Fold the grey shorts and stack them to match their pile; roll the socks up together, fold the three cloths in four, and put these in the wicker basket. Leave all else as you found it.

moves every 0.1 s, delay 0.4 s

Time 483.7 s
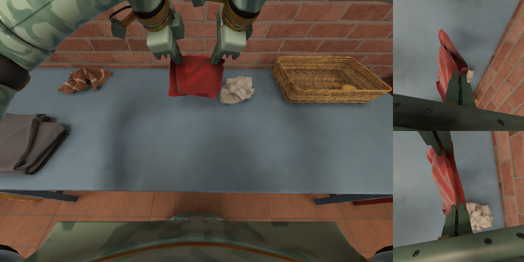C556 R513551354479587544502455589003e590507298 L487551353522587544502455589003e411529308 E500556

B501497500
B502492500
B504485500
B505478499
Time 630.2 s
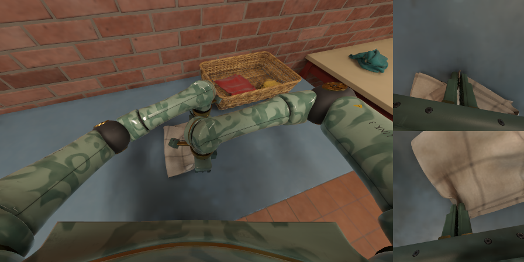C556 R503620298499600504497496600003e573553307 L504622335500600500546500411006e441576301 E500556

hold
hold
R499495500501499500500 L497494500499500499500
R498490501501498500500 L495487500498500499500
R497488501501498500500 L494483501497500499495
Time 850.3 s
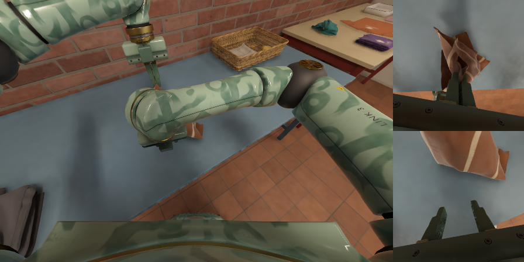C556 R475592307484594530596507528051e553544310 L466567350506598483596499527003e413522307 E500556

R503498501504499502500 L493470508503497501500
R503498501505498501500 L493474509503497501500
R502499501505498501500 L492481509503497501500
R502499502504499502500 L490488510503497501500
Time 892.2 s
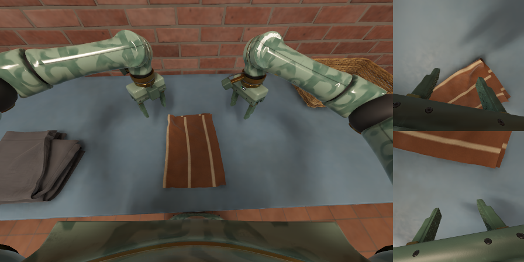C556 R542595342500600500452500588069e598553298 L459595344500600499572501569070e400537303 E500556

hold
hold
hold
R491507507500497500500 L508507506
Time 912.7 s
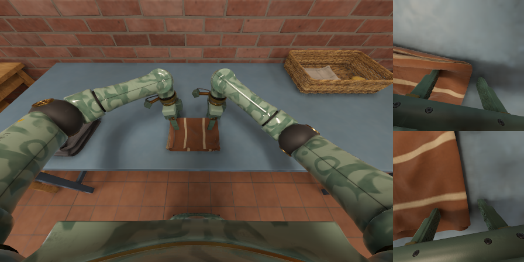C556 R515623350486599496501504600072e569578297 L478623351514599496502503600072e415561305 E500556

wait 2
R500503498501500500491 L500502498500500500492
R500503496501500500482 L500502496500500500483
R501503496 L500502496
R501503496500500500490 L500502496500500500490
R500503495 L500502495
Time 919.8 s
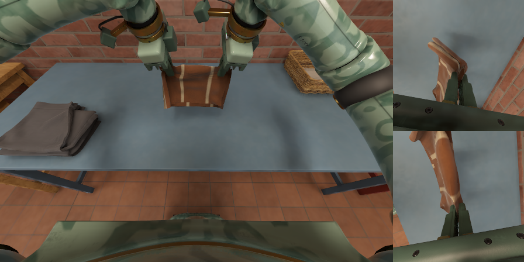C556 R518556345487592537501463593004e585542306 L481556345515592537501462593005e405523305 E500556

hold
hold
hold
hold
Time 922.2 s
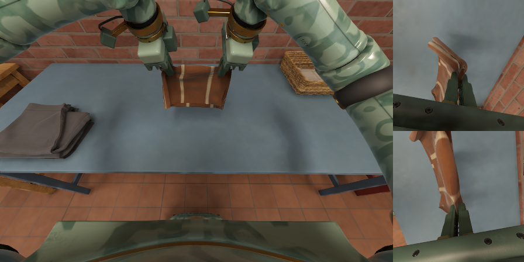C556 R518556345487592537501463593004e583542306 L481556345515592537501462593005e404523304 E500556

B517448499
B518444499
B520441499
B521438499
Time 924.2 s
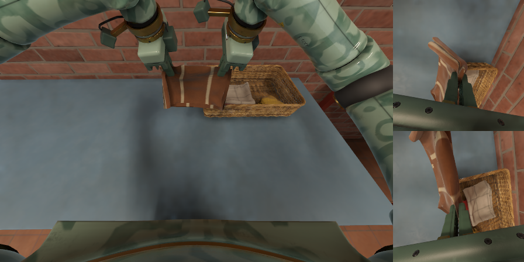C556 R518556345486592537501463593004e581542305 L481556345514592537501463593005e402523304 E500556

B513459499
B512464499
B511469500
B509475500
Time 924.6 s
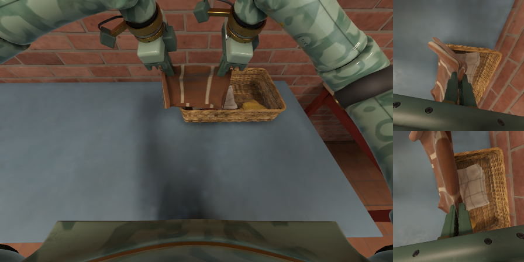C556 R518556345486592537501463593004e582542305 L481556345514592537501463593005e402523304 E500556

B506480500
B504486500
B503492500
hold
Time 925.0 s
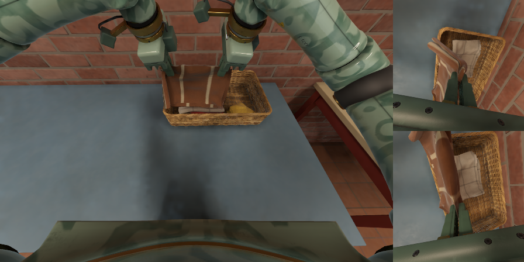C556 R518556345486592537501463593004e583542305 L481556345514592537501463593005e403523304 E500556

hold
hold
hold
hold
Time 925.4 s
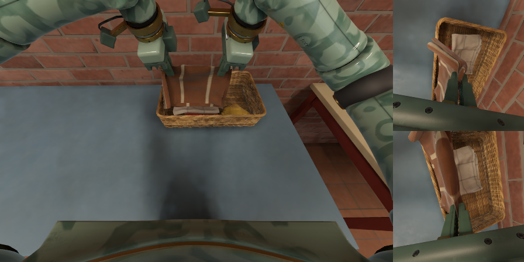C556 R518556345486592537501463593004e584542306 L481556345514592537501463593005e405523305 E500556

hold
hold
hold
hold
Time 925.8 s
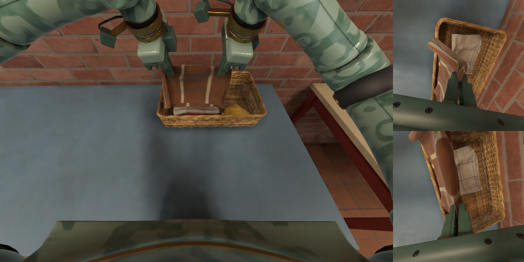C556 R518556345487592537501463593004e585542306 L481556345515592537501463593005e405523305 E500556

hold
hold
hold
hold
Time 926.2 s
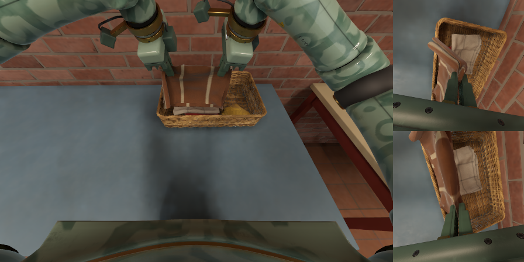C556 R518556345487592537501463593004e585542306 L481556345515592537501463593005e405523305 E500556

hold
hold
hold
hold
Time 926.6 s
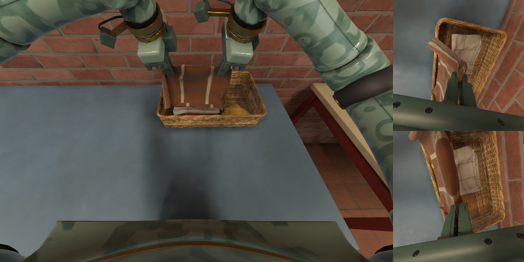C556 R518556345487592537501463593004e585542306 L481556345515592537501463593005e405523305 E500556

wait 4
R500499515505500500500 L500499514505500500500
R500499530511500500500 L500499529510499500500
R500500536513499500500 L500500535512499500500
R501500536513499500500e485527499 L500500535513499500500
R501499533513500500500e485527498 L500500533514499500500
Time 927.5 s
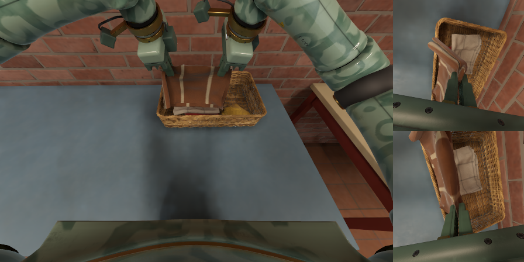C556 R518556345487592537501463593004e585542306 L481556345515592537501463593005e405523305 E500556

R500500531514500500500 L500500531514499500500
R500501531514500500500 L500501530513500500500
R500501530514499500500 L500501530513500500500
R500502528513499500500 L500503528513500500500
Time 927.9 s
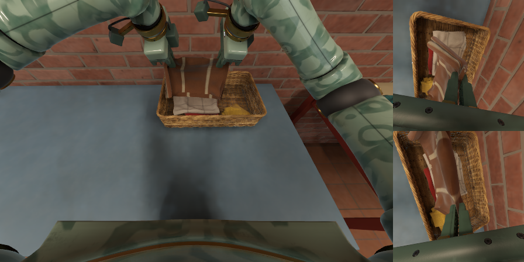C556 R518556361486584552500447585004e578553306 L481556360514584553500447585005e408529307 E500556

R499504527513500501500 L499505527512500500500
R499509526512500501500 L499509526512500500500
R499512526512500500500 L499512525512500500500
R500514525512500500500 L500514524512500500500
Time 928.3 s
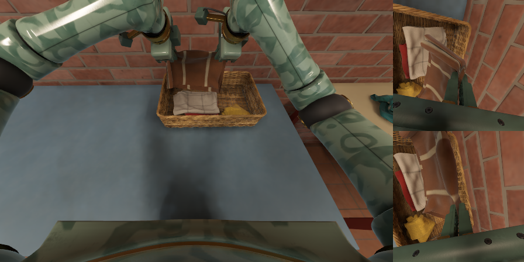C556 R518556372486574565500434575004e575559305 L481556372514574566500434575005e409533307 E500556

R500515523512500501500 L499516524512499500500
R500517519512500501500 L499517521512499500500
R500517517512500500500 L500518518511500500500
R499519515510500500500 L500519515510501500500
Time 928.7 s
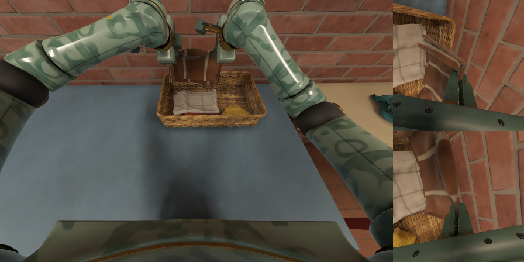C556 R518560384486562577500422563004e575564304 L481560384514562577500422563005e411540308 E500556

R499520513508500500500 L500520513509500500500
R500522511508500500500 L499522511508500500500
R500522509507500501500 L499522509507500500500
R500514505505500501500 L500515504
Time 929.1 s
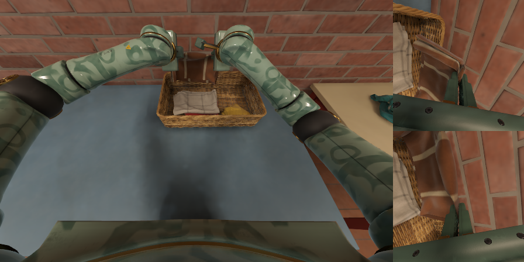C556 R518567393486548586500413549004e576569301 L481567393513549586500413549005e412548307 E500556

R500504501
hold
hold
L500499500
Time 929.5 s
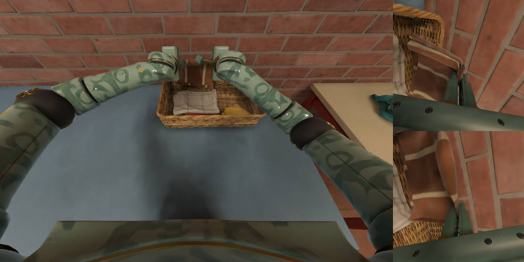C556 R518578399486538591500408538004e575574298 L481578399514538592500408538005e414557306 E500556

hold
hold
hold
hold
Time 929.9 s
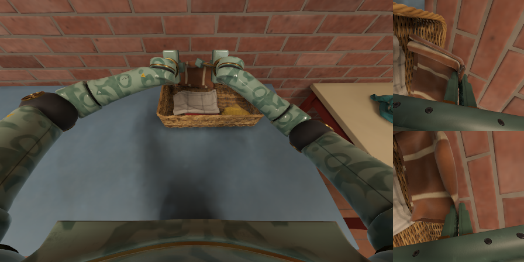C556 R518578399486537592500407537004e575575298 L481578399514537592500407538005e414557306 E500556

hold
hold
hold
hold
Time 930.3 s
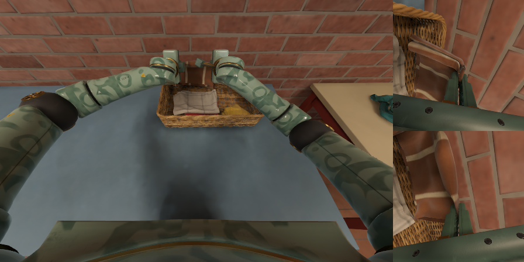C556 R518578399486537592500407537004e575574298 L481578399514537592500407538005e414557306 E500556

hold
hold
hold
hold
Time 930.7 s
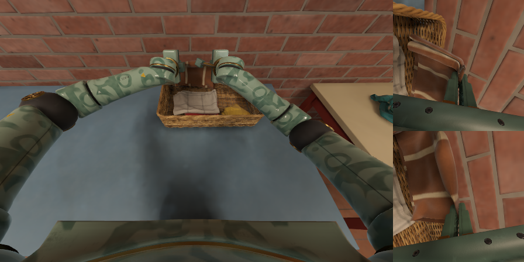C556 R518578399486537592500407537004e575574298 L481578399514537592500407538005e414557306 E500556

hold
hold
hold
hold
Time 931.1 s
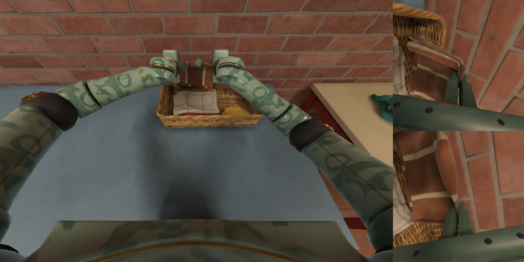C556 R518578399486537592500407537004e575574298 L481578399514537592500407538005e414557306 E500556

hold
hold
hold
hold
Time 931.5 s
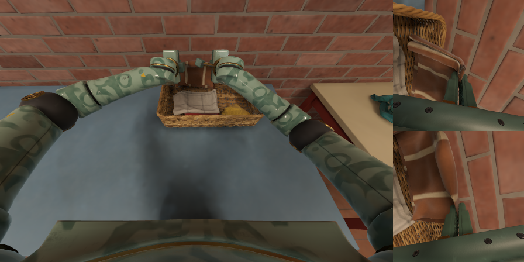C556 R518578399486537592500407537004e575574298 L481578399514537592500407538005e414557306 E500556

hold
hold
hold
hold
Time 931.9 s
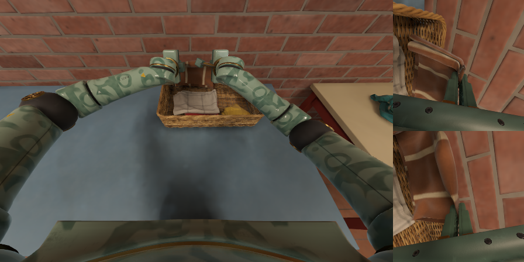C556 R518578399486537592500407537004e575574298 L481578399514537592500407538005e414557306 E500556

hold
hold
R500500506501500500500 L500500506502500500500
R500501512502500500500 L500501512
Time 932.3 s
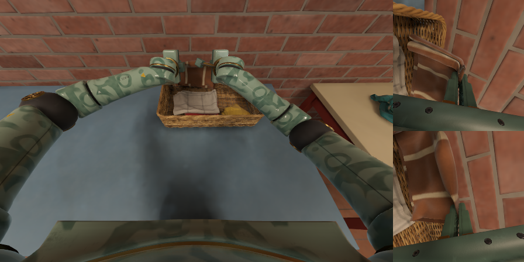C556 R518578399486537592500407537004e575574298 L481578399514537592500407538005e414557306 E500556

R500503511503500500500 L500503511502500500500
R500506507 L499505507503500500500
R500511502 L500510502
R500514498 L500514498
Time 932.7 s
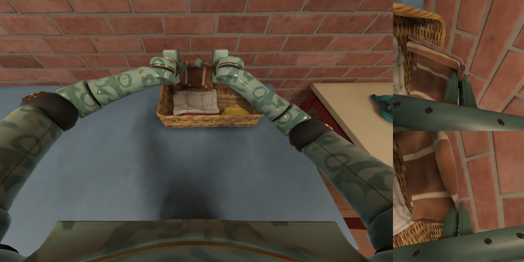C556 R518578400486537592500407537004e575574299 L481578400514537592500407537005e415557306 E500556

R500512492498500500500 L500513492497500500500
R501507487495500500500 L500508486494500500500e494497499
R501505481493500500500 L500505481493500500500
R501505479492500499500 L501505479493500500500
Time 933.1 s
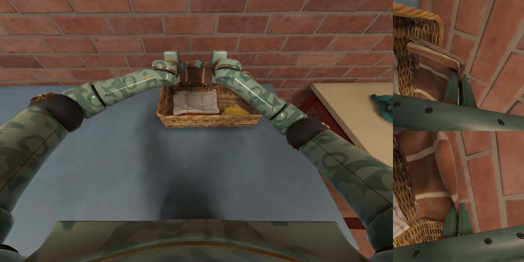C556 R518581404486534593500406535004e573574299 L481581404514534593500406534005e417558306 E500556

R501509480490500499500 L500509479489500500500
R500513480486500500500 L500512480486500500500
R500515480484500500500 L501514481484500500500
R500515481483500499500 L501516482483500500500
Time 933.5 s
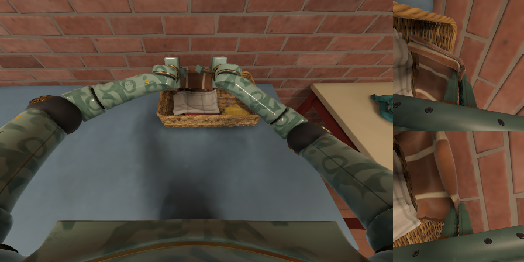C556 R518586399486540590500409541004e575577297 L481586398514540591500409541005e415559306 E500556

R500515484484500499500 L501515483484500500500
R500513486486500500500 L500513485486500500500
R500512487486500500500 L500512486486500499500
R501512487486500499500 L501512487486500499500
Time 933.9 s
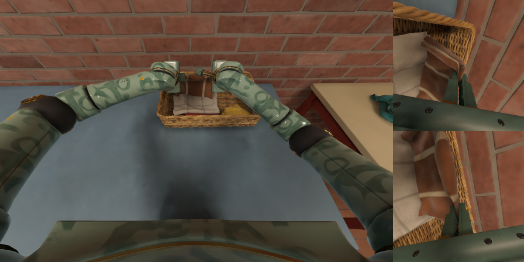C556 R518591390486556581500418557004e576578296 L481591390514557581500418557005e413558305 E500556

R501512487486500499500 L501512487486500500500
R500512486486500500500 L500512486486500500500
R500512485486500500500 L500513485486500500500
R501513484486500500500 L500514484486500500500
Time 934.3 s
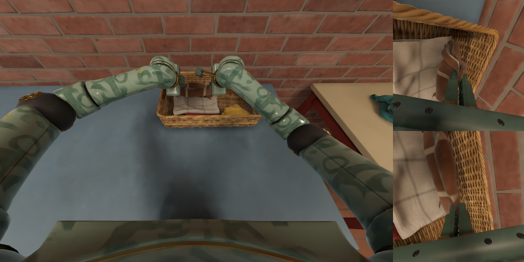C556 R518598383486575565500435576004e574577297 L481598383514575565499435576005e414556306 E500556

R501514484486500500500 L501514484485500500500
R500514485486500499500 L501513485486500500500
R500512486487500499500 L500511486488501500500
R500509488490500500500 L499510487490500500500
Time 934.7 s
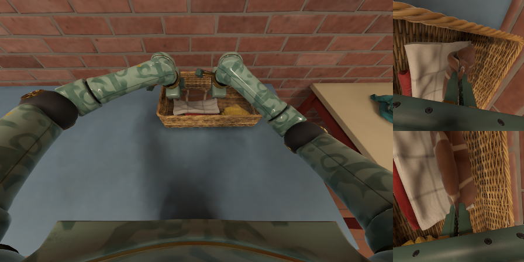C556 R518603377486587548500451587004e572576298 L481604377514587548499451587005e416556307 E500556

R500505493495500500500 L500505492494500500500
hold
R500500499499500500500
R500499499
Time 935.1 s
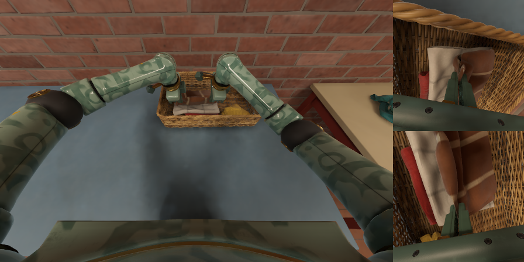C556 R518609372486594532500468595004e570575299 L481609371514594532500467595005e418556307 E500556

hold
hold
R500499500500500500510 L500500500500500500510
hold
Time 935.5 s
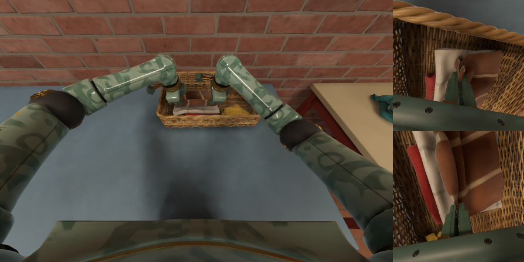C556 R518610370486595527500472596004e569575299 L481610369514595527500473596005e418556307 E500556

L500499499
R500499499 L500498499500500500497
hold
hold
